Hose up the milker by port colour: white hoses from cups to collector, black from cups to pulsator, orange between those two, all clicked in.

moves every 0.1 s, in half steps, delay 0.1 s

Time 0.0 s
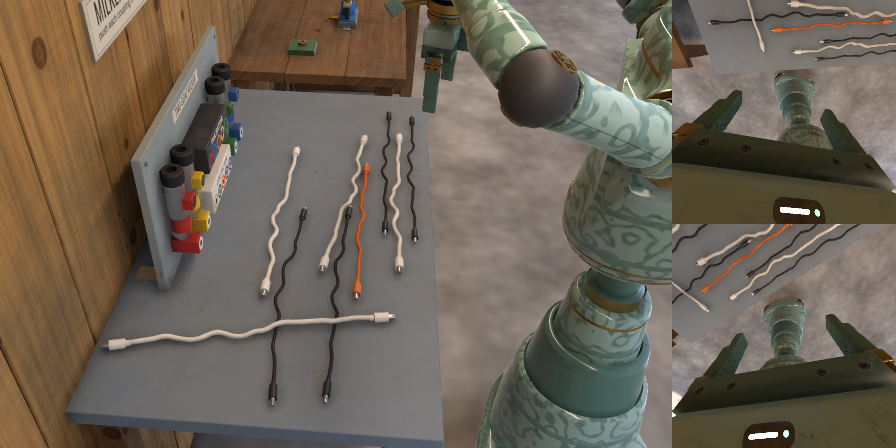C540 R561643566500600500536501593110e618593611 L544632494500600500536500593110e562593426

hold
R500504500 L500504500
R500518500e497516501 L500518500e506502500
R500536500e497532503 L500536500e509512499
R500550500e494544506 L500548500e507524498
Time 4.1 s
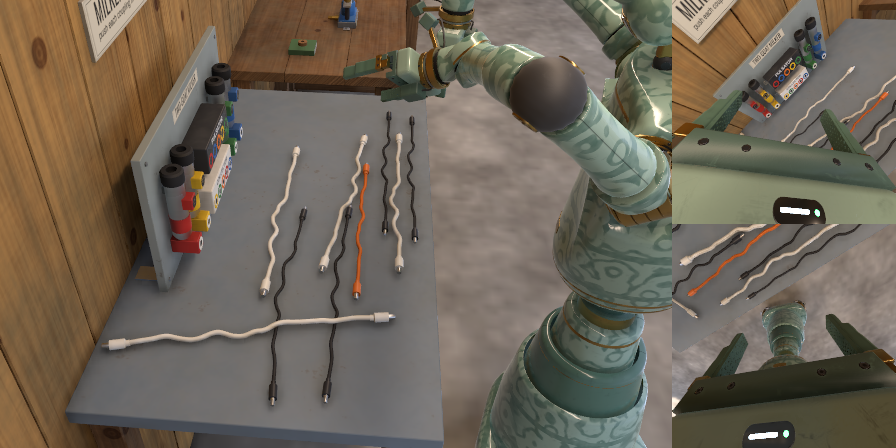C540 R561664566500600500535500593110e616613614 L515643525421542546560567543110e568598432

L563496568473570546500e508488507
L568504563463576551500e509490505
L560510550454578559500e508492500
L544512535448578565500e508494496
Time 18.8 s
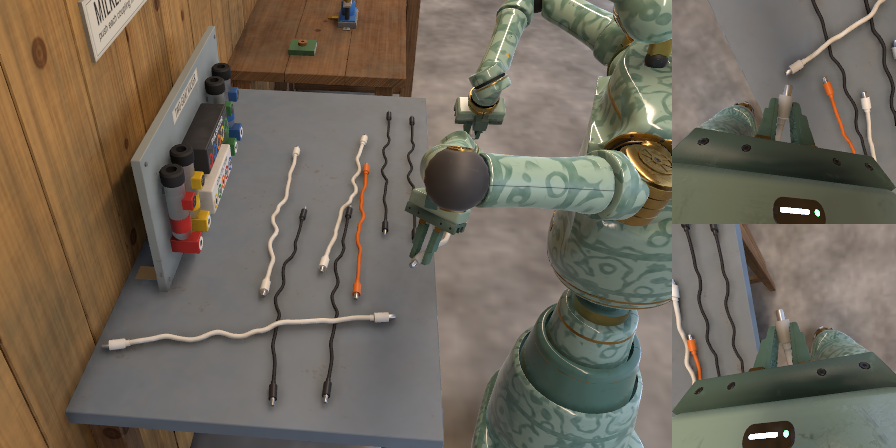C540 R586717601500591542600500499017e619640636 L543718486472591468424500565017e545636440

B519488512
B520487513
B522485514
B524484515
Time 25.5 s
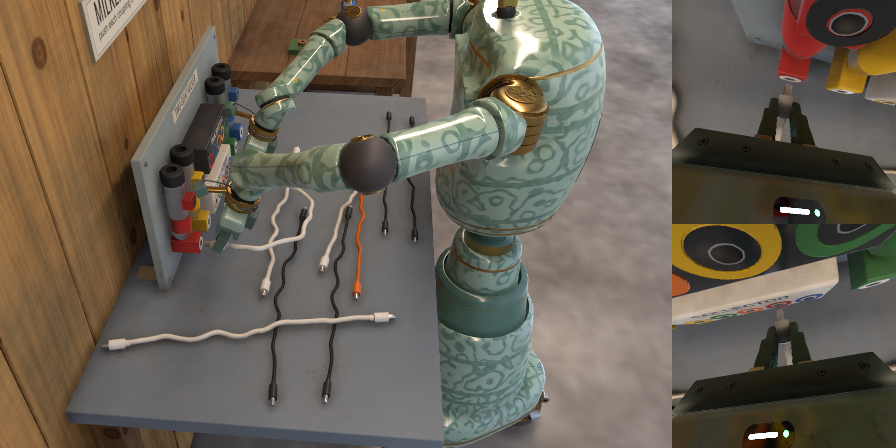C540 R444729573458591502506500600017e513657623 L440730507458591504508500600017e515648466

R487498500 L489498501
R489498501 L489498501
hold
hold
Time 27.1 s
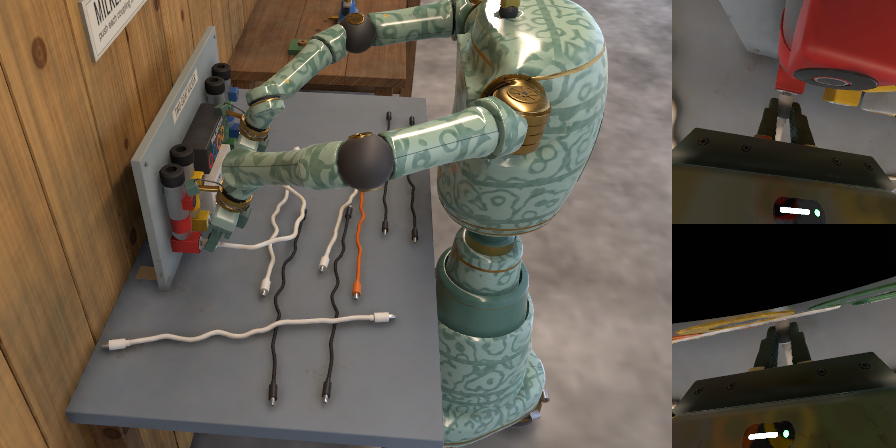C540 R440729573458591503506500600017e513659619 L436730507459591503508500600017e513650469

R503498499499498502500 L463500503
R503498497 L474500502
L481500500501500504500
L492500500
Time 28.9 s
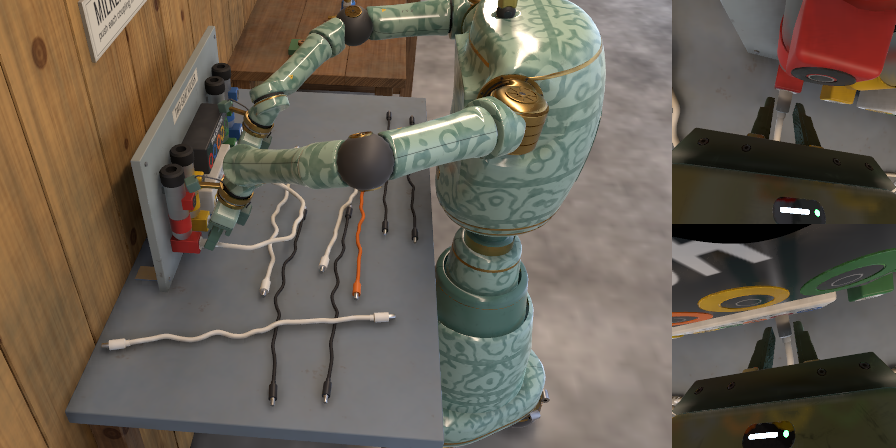C540 R443724573457590503507500600027e513653624 L439726507458590504508500600027e516645465

R535468536500532500500 L531468487500468500500
R536486551501546498500 L531486482500454500500
R536496559501554498500 L529496480501446498500
R537498564500558500500 L529498480501444498500
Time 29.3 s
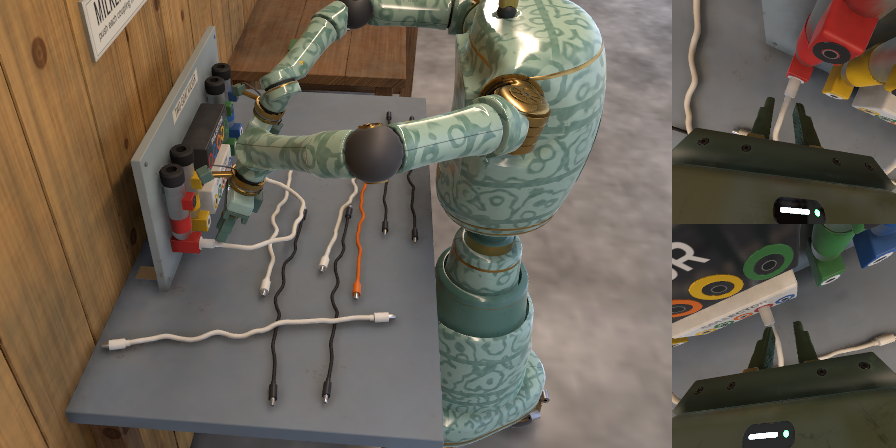C540 R451719581460590513532500595027e513647630 L445720504458590492481500598027e517641464

R539498563500558500500 L531498480498446499500
R539498563500558500500 L531496480498444499500
R538498560501556498500e503496524 L531496480500444500500
R540498561501556498500e502500526 L533498481500444500500
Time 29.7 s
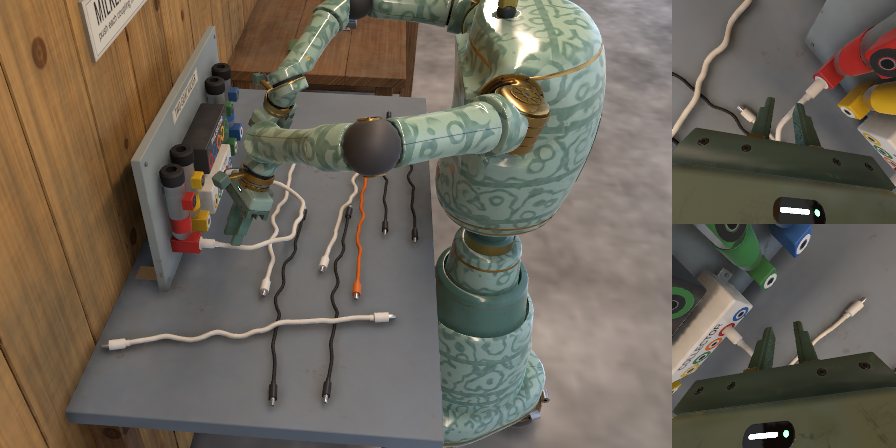C540 R459718594468590528568501573027e513644636 L451719500465591476443500582027e516639466

R540498559500556500500 L533500481500446500500
R541498557502556501500 L533498481499446497500
R540498559503556499500 L535498482499444497500
R539500556501556498500 L535500484500446500500
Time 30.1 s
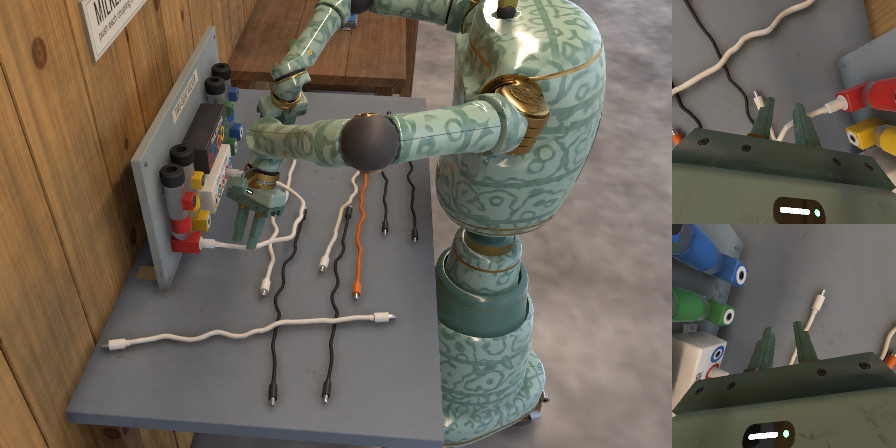C540 R466718605480591538590501544027e514644641 L457719496476591466418500557027e516638467

R538510552500552500500 L530510484500450500500
R536524547500546500500 L527524488500454500500
R526552538500536500500 L524552491500464500500
R519572527501528498500 L517572493500474500500
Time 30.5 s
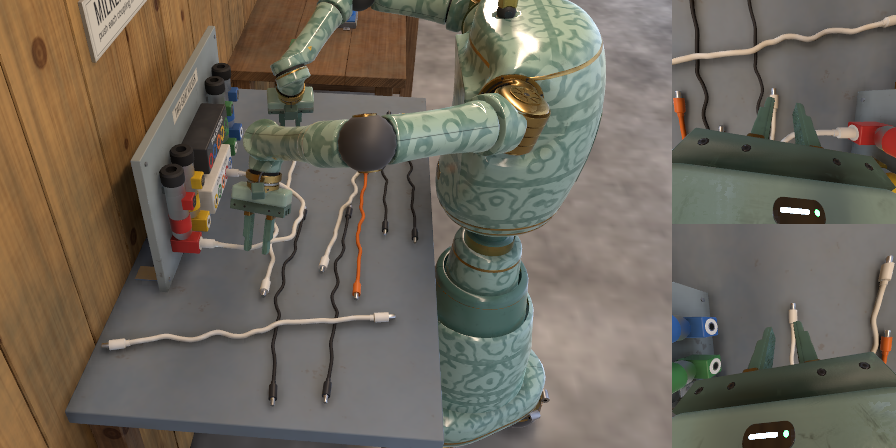C540 R475722617497591542600501504027e516647649 L464723493491591459402499519027e514642469

R514566517501518498500 L510566495501482498500
R508544509500510500500 L505544497500490500500
R505522504 L504520499
L504506501500500500500
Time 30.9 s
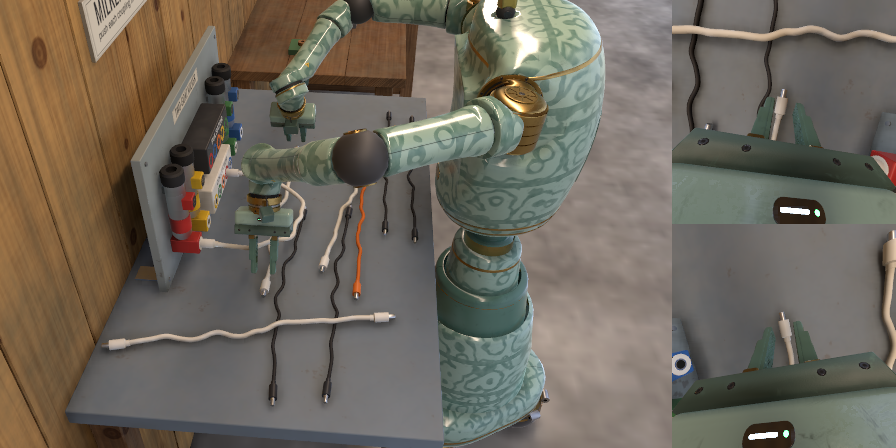C540 R477734621504591542600500492027e516654649 L466736491497591458400500508027e513649470

hold
hold
R498510499 L497510501500498500500
R496522499 L497522503
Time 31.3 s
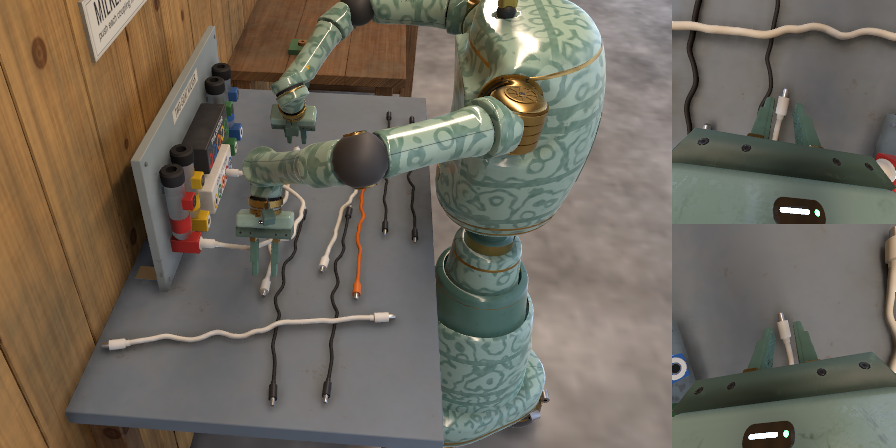C540 R477735620503591542600500492027e516655648 L466736492497591458400500508027e512650471

R496532499500502500500 L497530503500498500500
R498532499 L499532504
R501530498 L499530502
R501528498 L502528501
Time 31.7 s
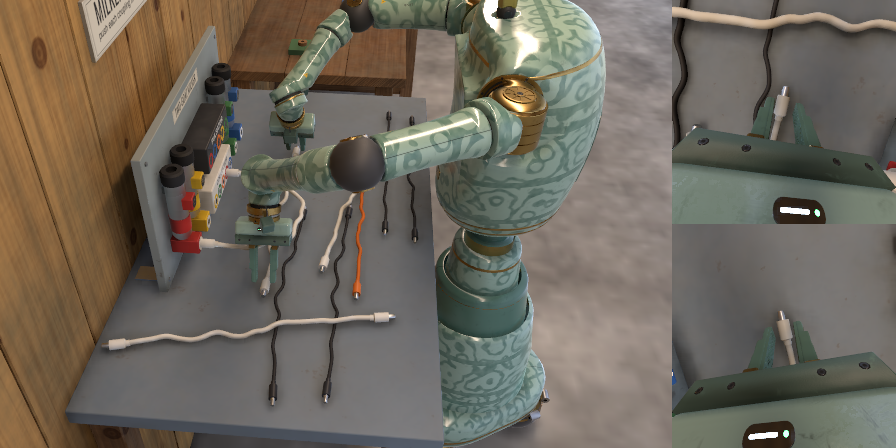C540 R476741620504591542600500491027e516660646 L466743492498591458400501506027e511654473

R503522499 L500520500
R500512500 L500514500
R500506500
hold
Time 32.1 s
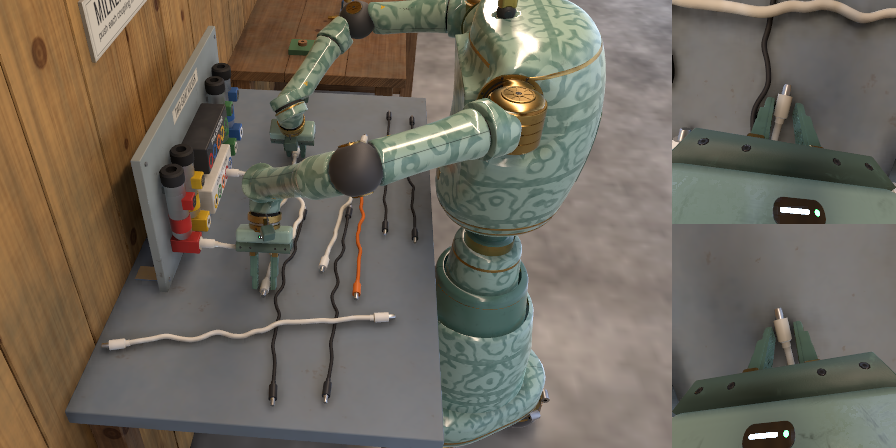C540 R476745620504591542600500491027e516662645 L466746492497591458400500506027e511656474

hold
R500502500500500500473 L500504500500500500473
hold
hold
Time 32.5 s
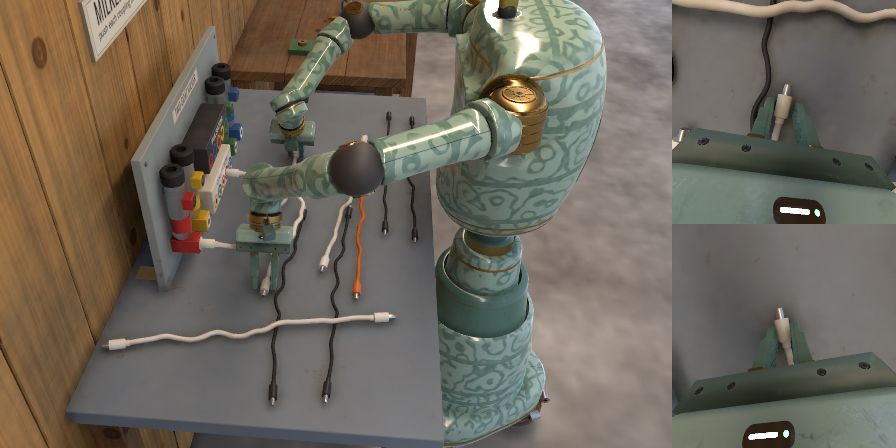C540 R476745620504590542600500491017e516662645 L466746492497591458400500506017e511656474

hold
R500494500 L502496501
R502480501 L502482501
R521468498e505482525 L520468498
R554466496 L554466496
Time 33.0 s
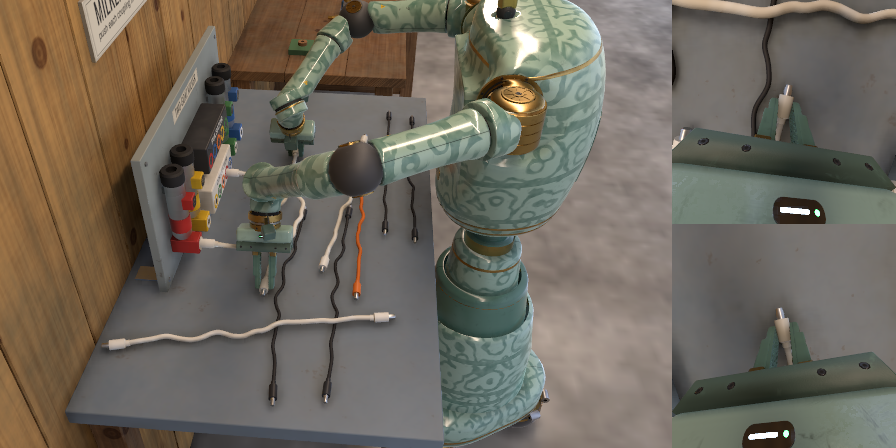C540 R476743620504591542600500491017e516660647 L466744492497591458400500506017e512654472

R583472495 L587472492
R602480494 L604480491
R598472495 L599472493
R579452495501498498500 L579452495499502497500
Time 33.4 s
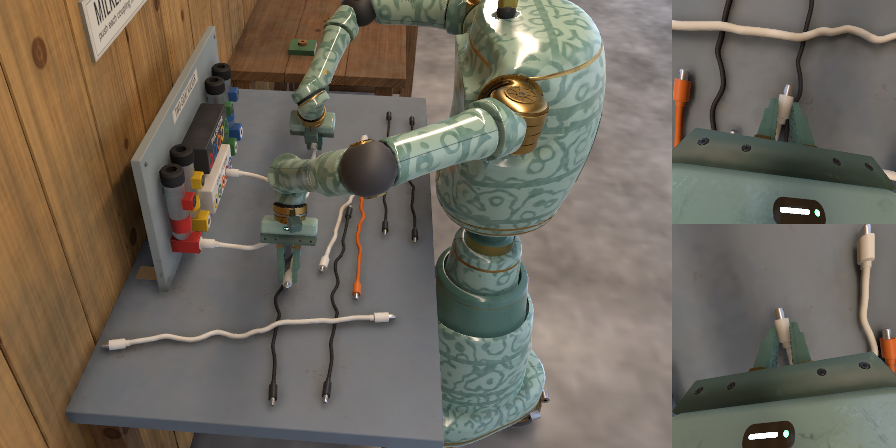C540 R494738619503591542600501491017e519655656 L484739491497591458400499507017e518648461

R537442501501486498500 L538442506499514497500
R493448508501466498500 L493448521499534497500
R459456510501452498500 L461456536500548500500
R445462508500446500500 L450462547500554500500
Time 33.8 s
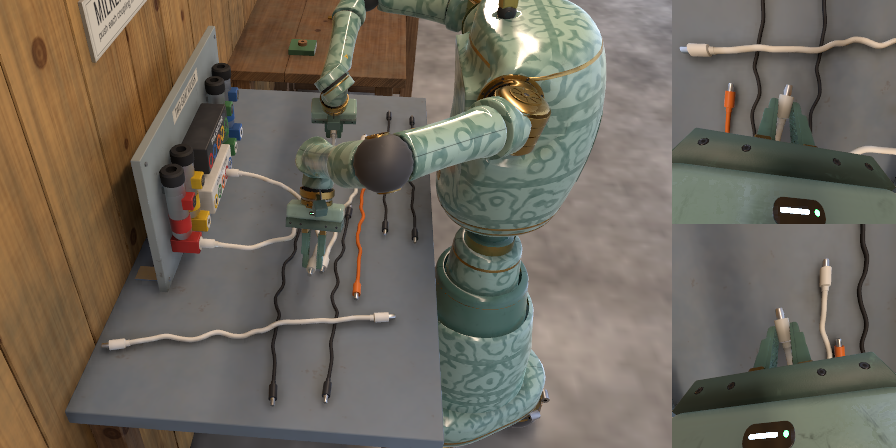C540 R499727619496591542600500508017e520646659 L489728494490591459403500524017e520640460

R443464501500444500500 L447464555500556500500
R443464495500444500500 L447464561500556500500
R443470488500444500500e505482504 L450470566502556501500
R442478484499444502500 L450478572502556501500
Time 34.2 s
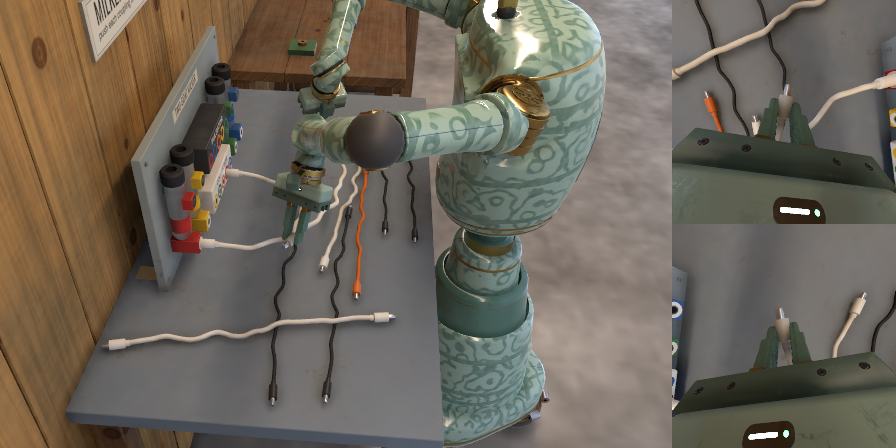C540 R487719619480590538588500548017e521639660 L477720506475591466420501560017e516635467

R442486478497444501500 L450486579502556501500
R442490471498444499500 L450492585502556501500
R444494466500444500500 L453494588502556501500
R444498459500444500500 L454498594502558501500
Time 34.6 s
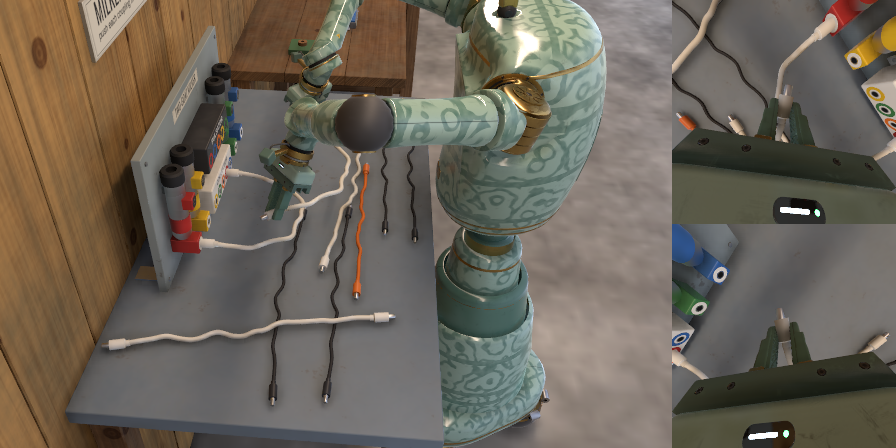C540 R476717615468591528565500576017e521638660 L468718520464591477447500585017e513634474

R445504455498444499500 L454504599502558501500
R444512451497444501500 L455510603502556501500
R447520454499450502500 L457518596502550501500
R452528460499458502500 L462526582502540501500
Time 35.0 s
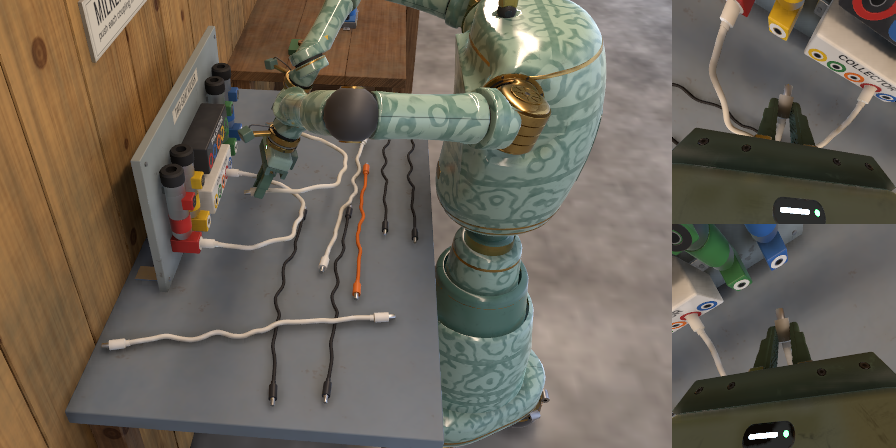C540 R462718605459591510524500597017e519642655 L457719544458591496492500600017e507638489

R460532473498472499500 L466534554502526501500
R469538486500486500500 L470538528502514501500
R478536495 L478536510
R487526500 L487526502
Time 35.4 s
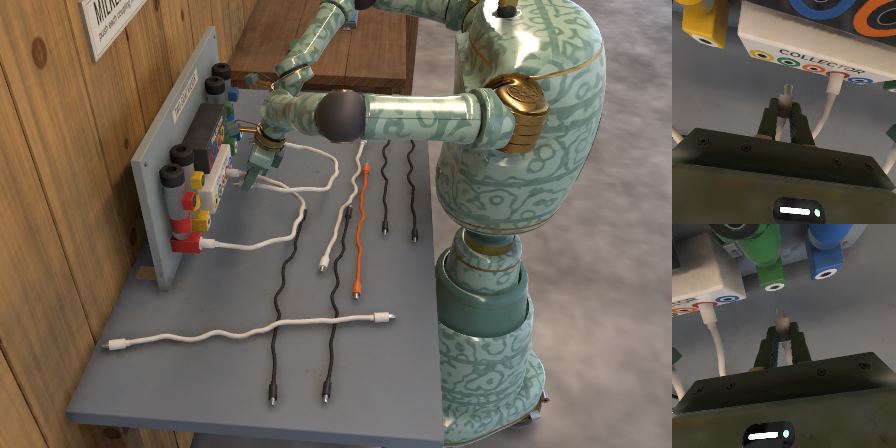C540 R453726600458591503507499600017e517648651 L449727554458591504509500600017e505646496

R494512500 L494514500
hold
R502500501498500499500
hold
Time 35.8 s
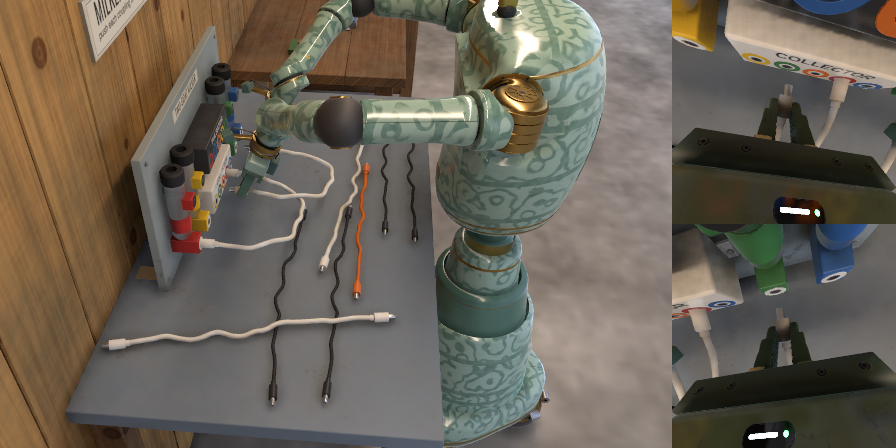C540 R452728600457590503507499600017e516650650 L448730554458591504509500600017e505647496

hold
hold
R496498499 L497498497
R492498500 L491498495
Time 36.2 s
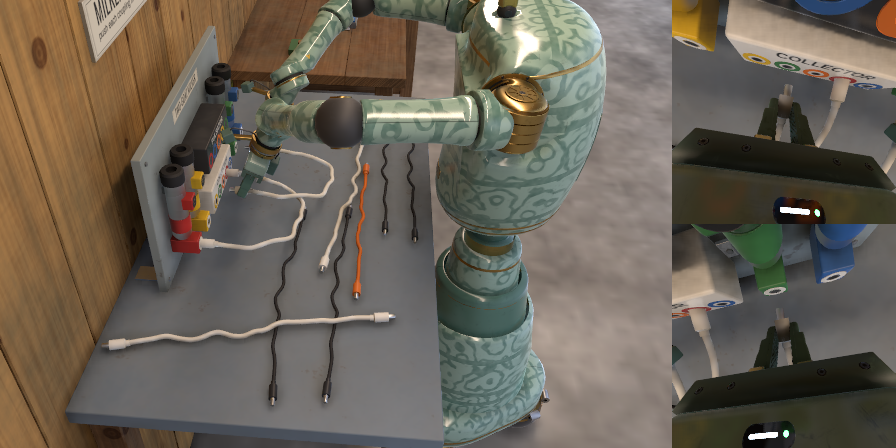C540 R452728600458591503507500600017e516650650 L448730554458591504509500600017e505647496

R488500498 L485500495
R484500499 L483500495
R484500499 L482498497
R483498501 L484498499
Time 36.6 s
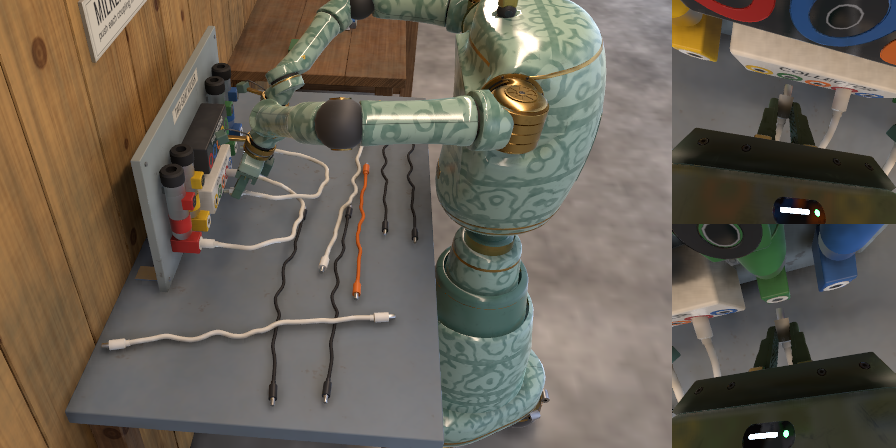C540 R448729600458591503507500600017e516651648 L444730553458591504509500600017e505649497

R483498501 L483498501
R485498502 L485500502
R489500501 L489500501
R490498499 L489498501
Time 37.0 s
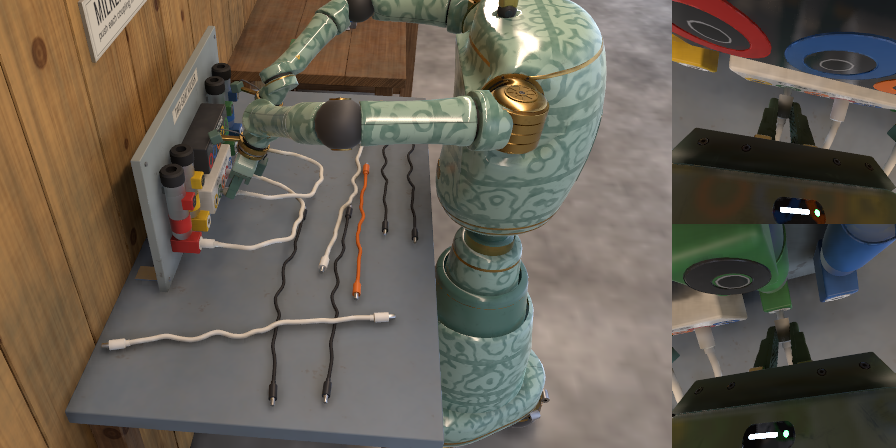C540 R446729601458591503507500600017e515652647 L442730553459591504509500600017e505649499

hold
hold
hold
L485498502
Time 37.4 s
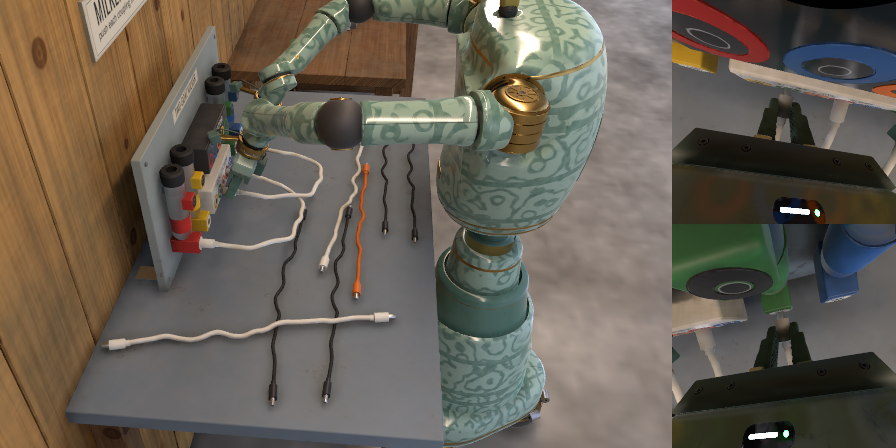C540 R445729601458591503507500600017e515652646 L441730553459591504508500600017e505650499

L479498502501500504500
L470500503
L461500503502502507500
L457500503501502509500
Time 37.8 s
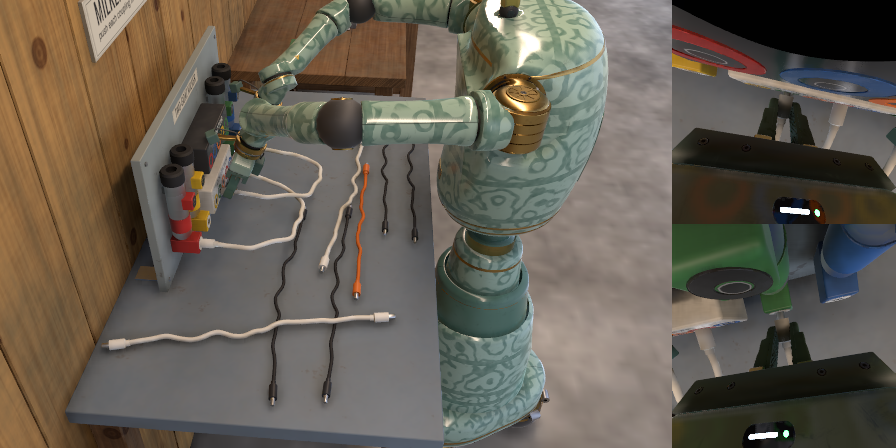C540 R445729601458591503507500600017e515652646 L440730553459591504508500600017e505651501

L457500503
R488498498 L466498502
R480500498499500502500 L472498502
R469500499501498504500 L481498500500502506500
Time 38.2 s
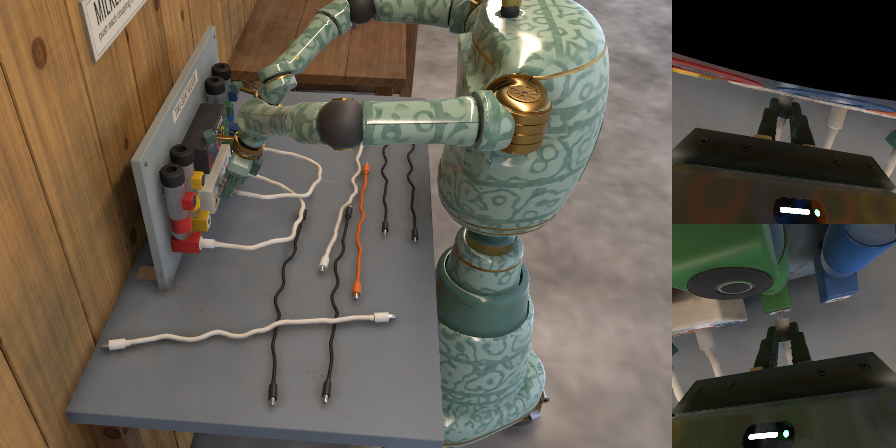C540 R445729601458591503507500600017e515653645 L439730553459591503508500600017e505651501

R462500501500498506500 L489498501501502504500
R461500503 L496498501
R459500504 L497498501501502503500
R472500504 L499498502
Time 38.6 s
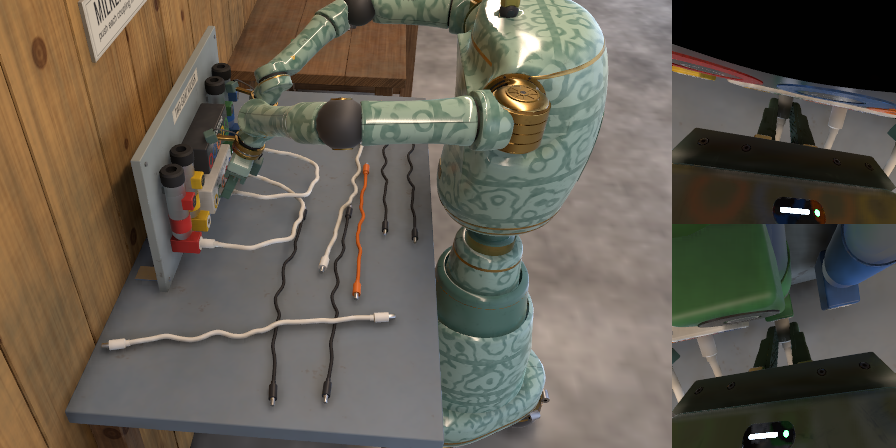C540 R443729601459591503507500600017e515653644 L439730553458591504509500600017e504651501

R480498502
R489498501500500506500
R500498500499500504500
R501498498
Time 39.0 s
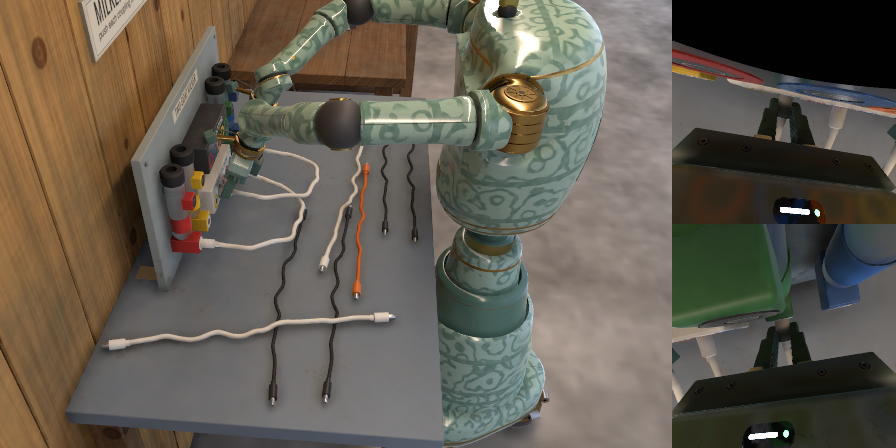C540 R443729601458591503507500600017e515652645 L439730553458591504509500600017e504650500

R501498498
hold
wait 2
R503496497499498502510 L500496500500500500510
R505496497 L503496499
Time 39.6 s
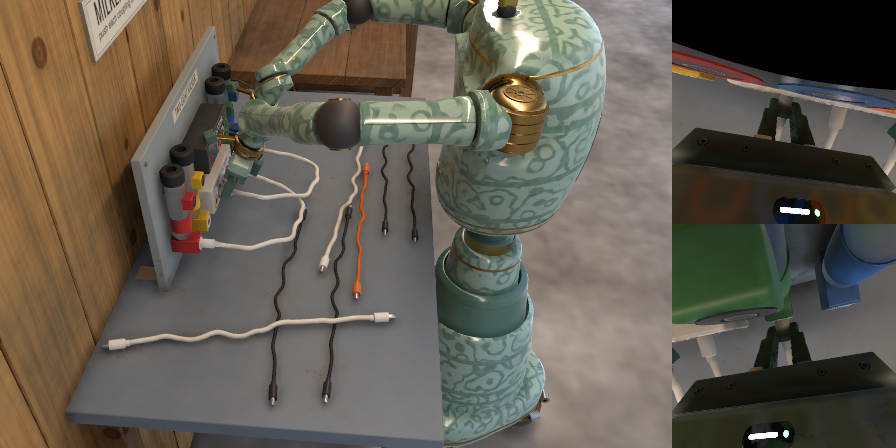C540 R443729601458591503507500600017e515652645 L439730553458591504509500600017e504650500

R507492498 L504494499
R511484497 L511484497
R520470498500500500500 L518472497
R532454504502506501500 L530458493499496502500
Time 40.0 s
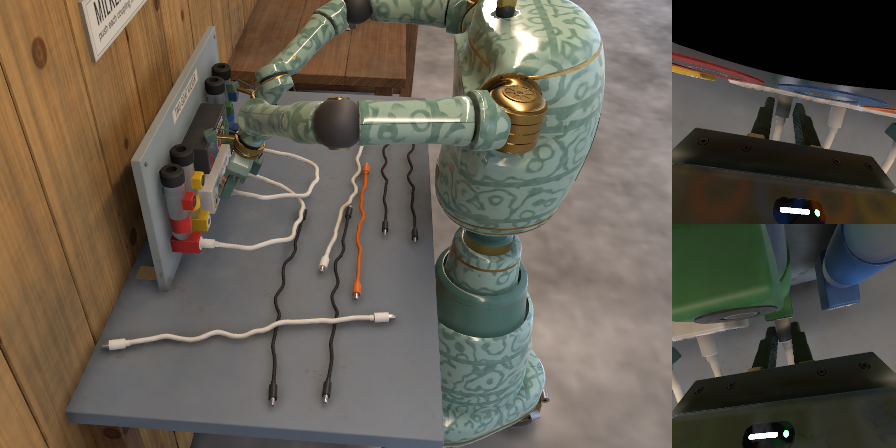C540 R444727600458591502506500600027e515650647 L440728553458591504509500600027e505648498

R543452511500514500500 L536454486500488500500
R558466522500530500500 L544466472500474500500
R571484535500544500500 L552484460500464500500
R579494542500550500500 L557494453500456500500
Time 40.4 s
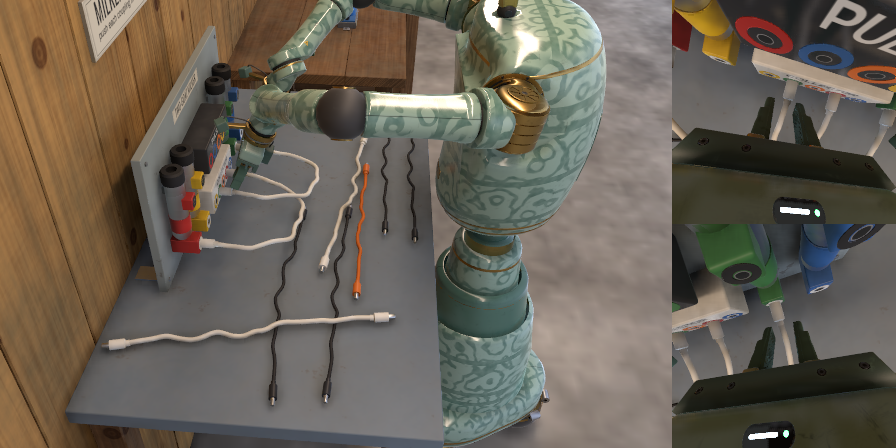C540 R454719604458590509522500598027e518642653 L448720549457590499496500600027e506640492

R582498545501554498500 L559498452499454497500
R584500545501556498500e511490524 L559500452499452497500
R585500543501556498500e511494524 L559500452498454499500
R585498543500556500500 L560498450498454499500
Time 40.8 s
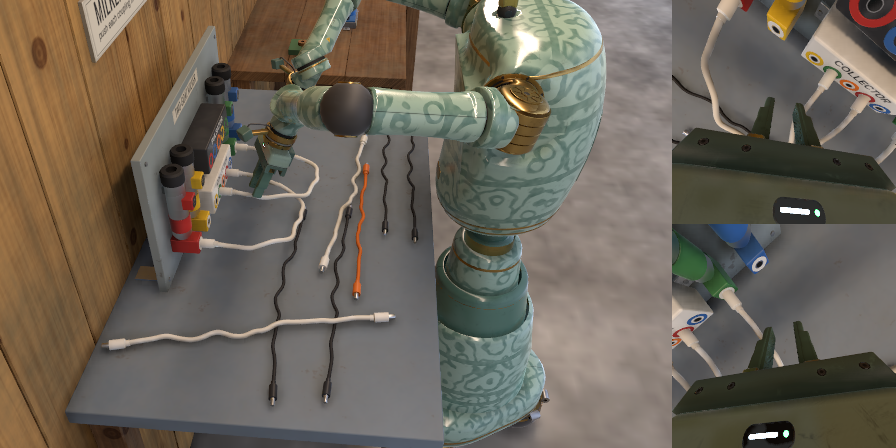C540 R472719612465591524557501582027e521639659 L460720539461591485463499593027e508636487

R585498543502556501500 L560498450500452500500
R587500544503556499500 L561498452500452500500
R587500542501556498500 L561500452499452497500
R585498542501558498500 L561500452499452497500
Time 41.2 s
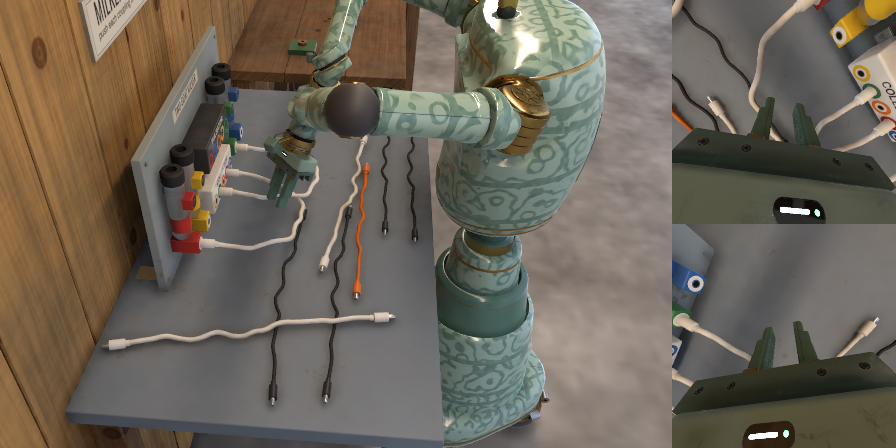C540 R489718621476590536585501553027e524638664 L473719529467591473434499575027e510634482

R586498540501556498500 L561498452498454499500
R588500540501556498500 L561498452498454499500
R586502540501556498500 L561502454501454498500e511512464
R579514535501552498500 L557514459501456498500
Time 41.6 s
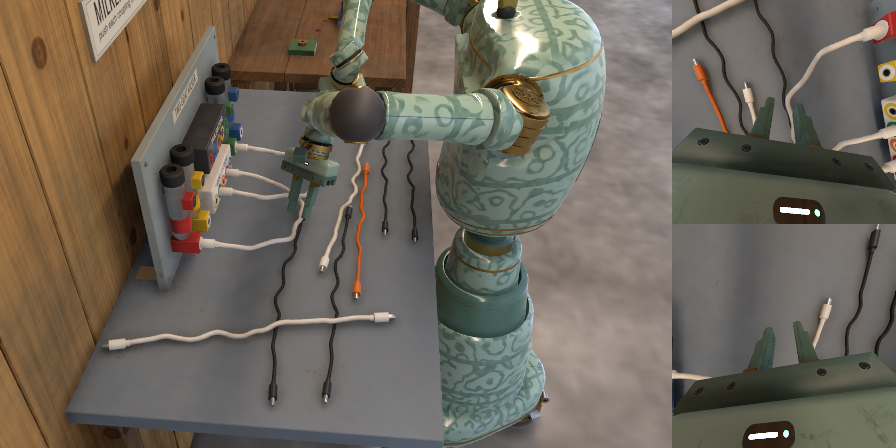C540 R505718628490591541598501521027e527639670 L484719520477591464415499553027e511633478

R570532530501546498500 L549532463498462499500
R555554524500534500500 L538554472498472499500
R543572518500526500500 L529570480501478498500
R528564511501518498500 L519562487500486500500
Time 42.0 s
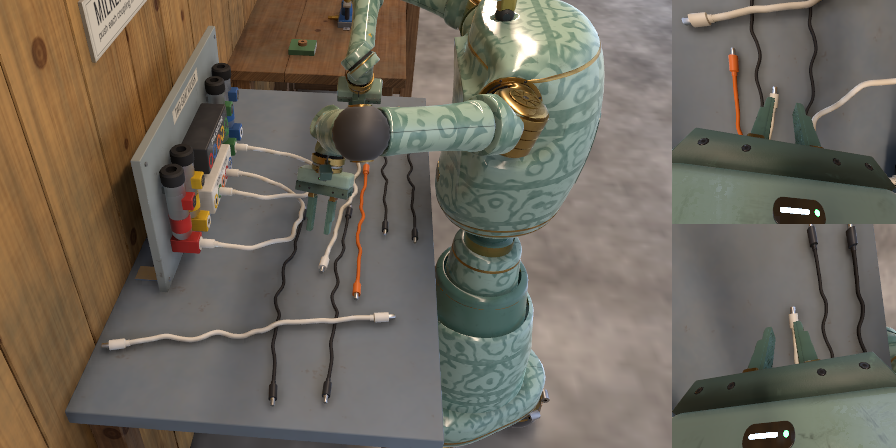C540 R521727635505591541599501486027e531649677 L495728511489591459403500526027e512642472

R515542505501510498500 L511542493500492500500
R508520502 L507520498
L504506499
L502500501500500500500
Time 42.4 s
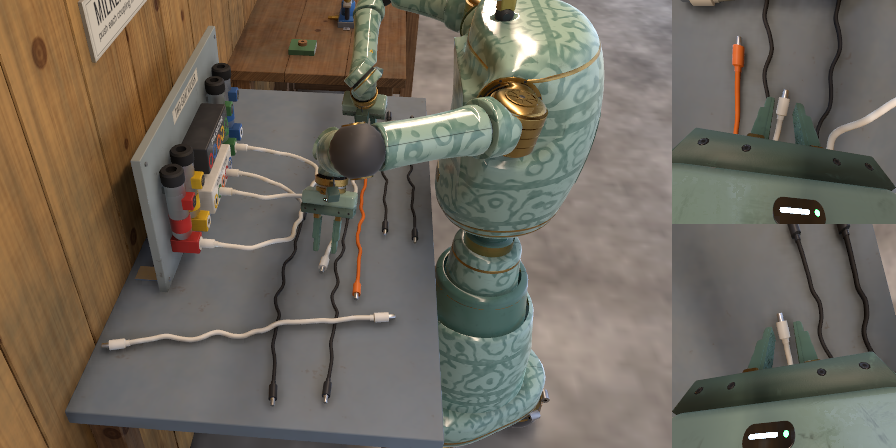C540 R524735636509591541598500479027e531654677 L497736510491591459402500520027e512646472

hold
L499500497500500500495
R500502500 L497502491
R498504499500502500500 L495504484500498500487
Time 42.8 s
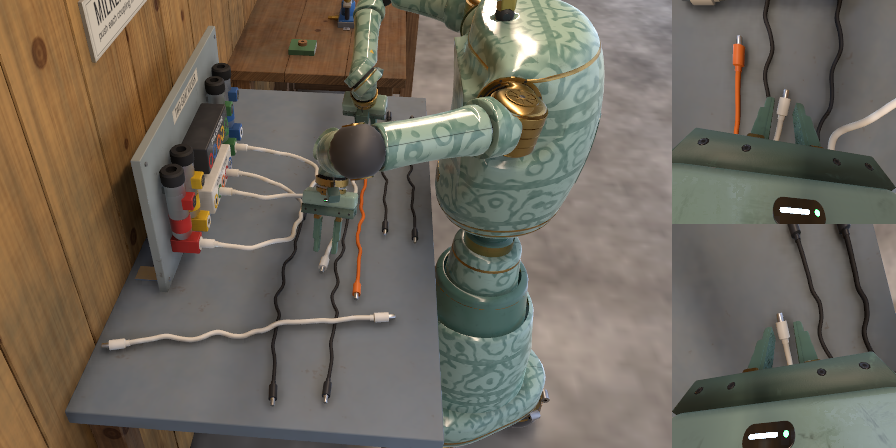C540 R524735636509591541598500480027e531654677 L497736510491591459402500520022e512647472

R496510499 L490508472
R494514498500504500500 L485514462500498500492
R496518499 L485518462
R498522499500502500500 L491520470500498500500
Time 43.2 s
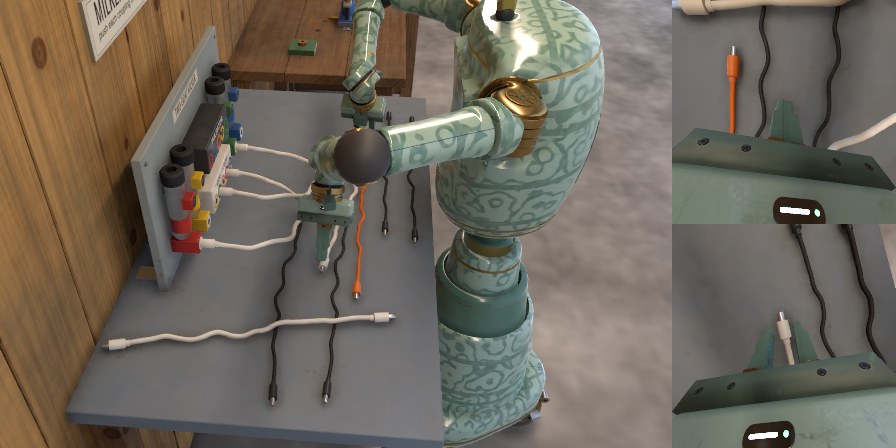C540 R523737636509591541598500478027e531655677 L495738504492591459402500519000e513647468

R498528499499502502500 L495524484
R500532500 L498528493500500500509
R500528500 L501526498
R503520499 L503518499499500502516
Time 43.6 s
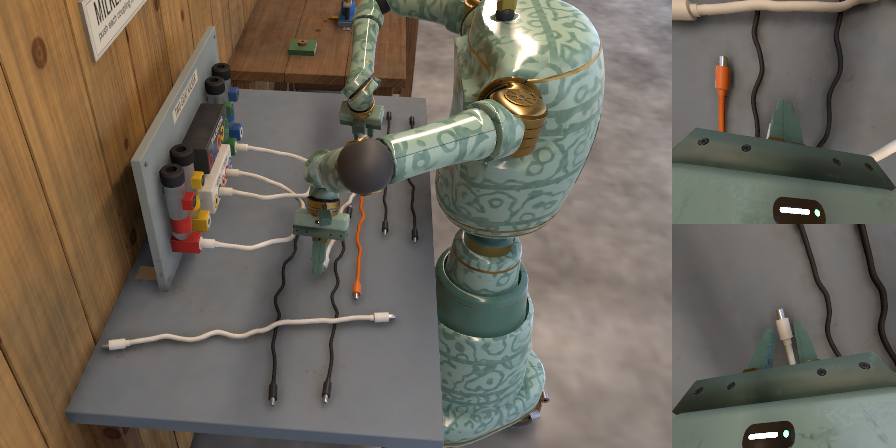C540 R522744636510591541597500476027e530660676 L493744500493591459402501518008e514651467

R501510498 L506510500
R500504500500500500500 L508502502500500500505
L507498511
L506498521
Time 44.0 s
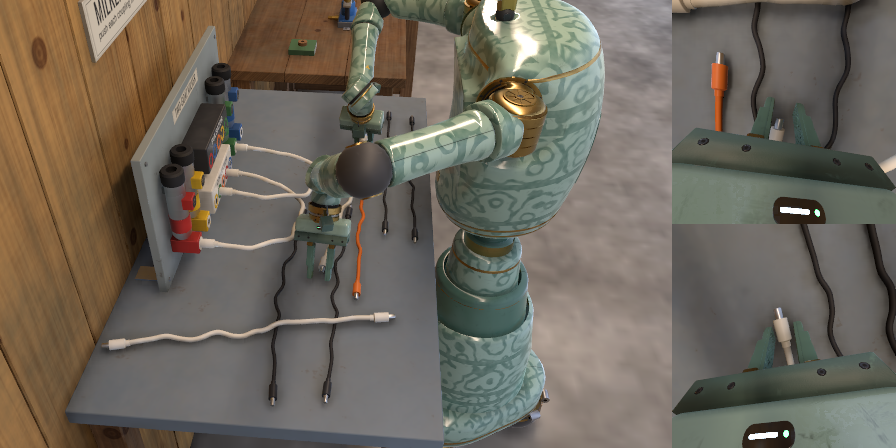C540 R522746636510591541597500476027e530661675 L494746500492591458402500518027e514652468

L507500532
L507500538
L506500540
L508500536
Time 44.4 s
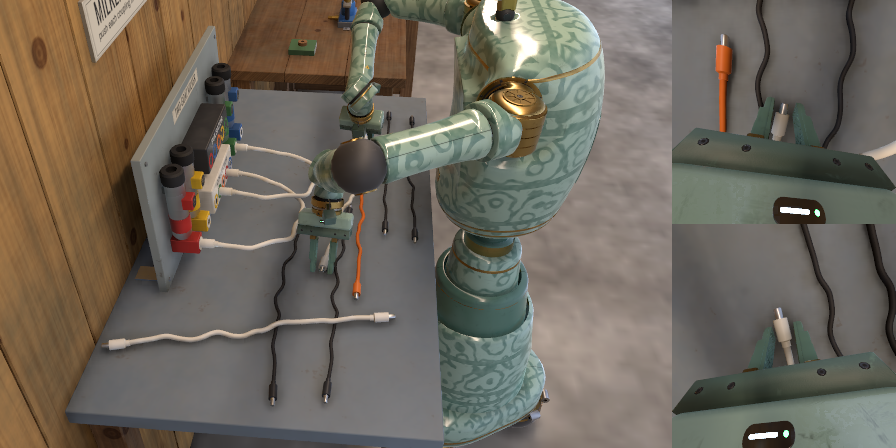C540 R522746636510591541597500476027e530661675 L496746507492591458402500518027e511653473

L505504523
L501508509
hold
hold
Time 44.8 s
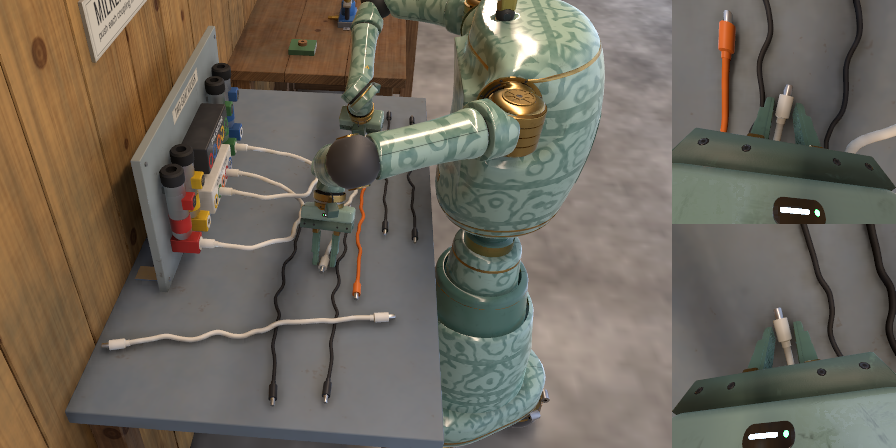C540 R522746636510591541597500476027e530661675 L497746511492591458402500518027e510654476

R500502500500500500473 L500504500500500500473
hold
hold
hold
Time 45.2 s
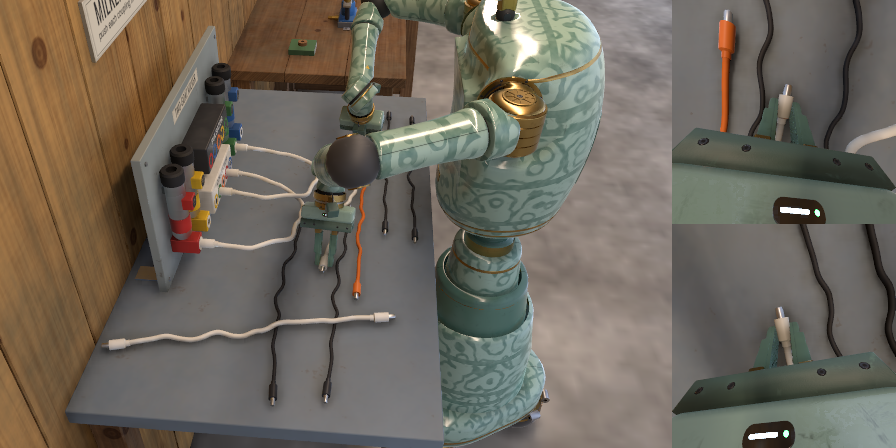C540 R522746636510591541597500476017e530661675 L497746511492590458402500518017e510654476

R497494501 L500496500
R497480501 L500482500
R491462503500492500500 L492462506502508501500
R477448507500476500500 L479448519500520500500
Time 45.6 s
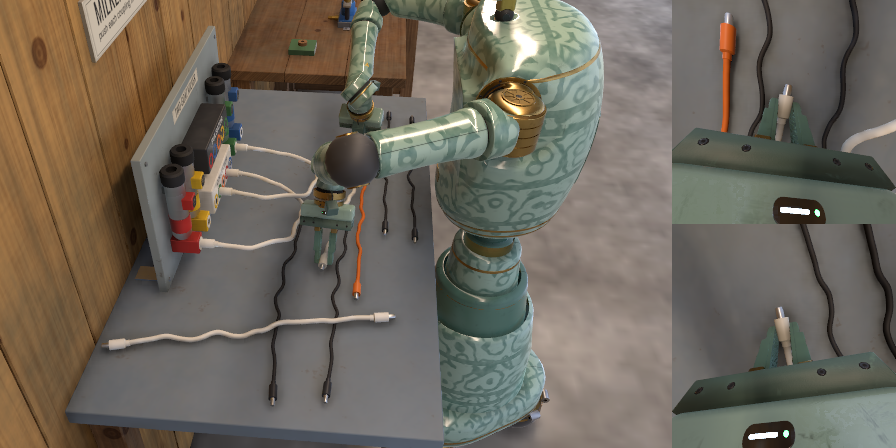C540 R521742636509591541598500479017e530658676 L496743512491591459402500520017e510651475

R462442513500462500500 L465440531500532500500
R447442517500452500500 L453440544500542500500
R439440514500446500500 L448440553500546500500
R436440509502444501500 L448442557500548500500
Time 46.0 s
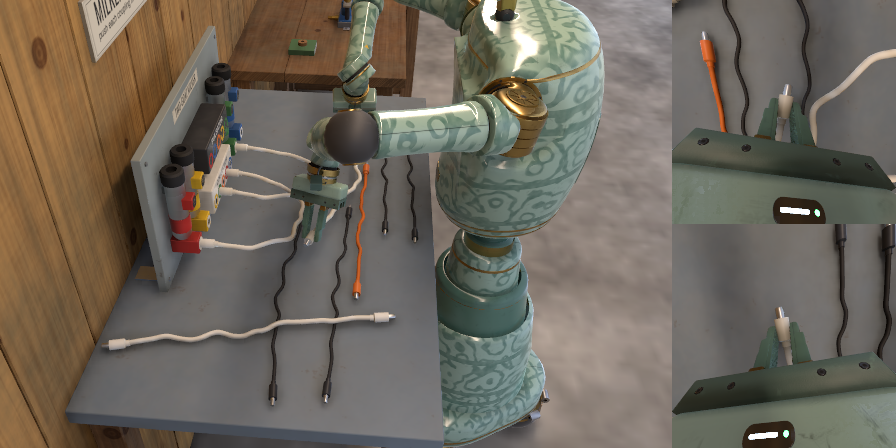C540 R512731639497591542600500507017e531649677 L488732519482591462410500543017e509644479

R438446504502444501500 L449444562500548500500
R436452497500444500500 L451452569502548501500
R435462492500442500500 L451462575502548501500
R435472488500442500500 L452474579500548500500
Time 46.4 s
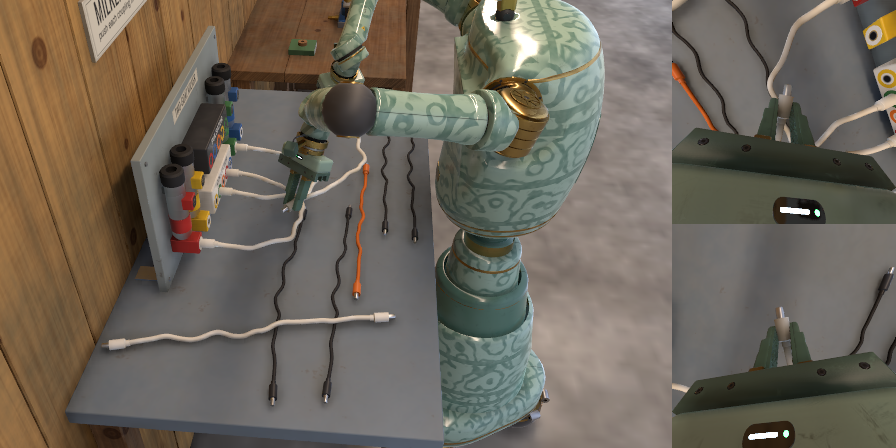C540 R497719639478591536586500552017e534636678 L476720535468591472434500575017e508634488

R434482483500444500500 L455482584500548500500
R434488477497444501500 L455488589502548501500
R433494473497444501500 L457494591502548501500
R432500468500444500500 L459500596502548501500
